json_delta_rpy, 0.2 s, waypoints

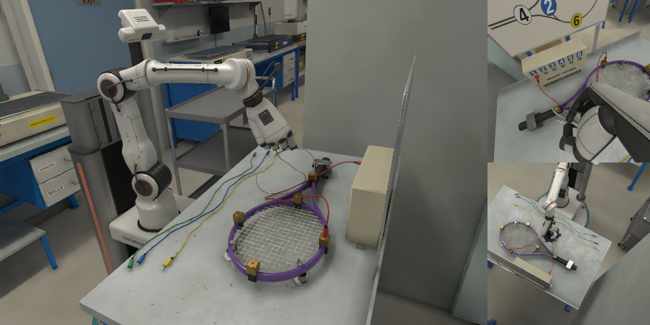R 512 201 200, 0 70 -72, 69 -51 -50, 0, tips 25 52 154, 27 77 156, 9 64 89, -14 61 79, -31 60 72. Base. Camera 870 -755 619, -43 79 -44, 89 46 -5

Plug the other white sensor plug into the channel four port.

{"arm": {"position": {"x": 27.3, "y": -12.0, "z": 2.3}, "rotation": {"roll": 0.4, "pitch": 3.7, "yaw": -8.4}, "thumb": {"thumb_x": 1.3, "thumb_y": 11.5, "thumb_z": -5.6}, "index": {"index_x": 1.4, "index_y": -10.9, "index_z": -6.0}, "middle": {"middle_x": 0.0, "middle_y": 0.0, "middle_z": 0.1}, "ring": {"ring_x": -0.2, "ring_y": 0.0, "ring_z": 0.0}, "little": {"little_x": 0.8, "little_y": -0.5, "little_z": 0.4}}, "base": {"forward": 0.1, "left": 0.0, "turn_left": 0.0}}
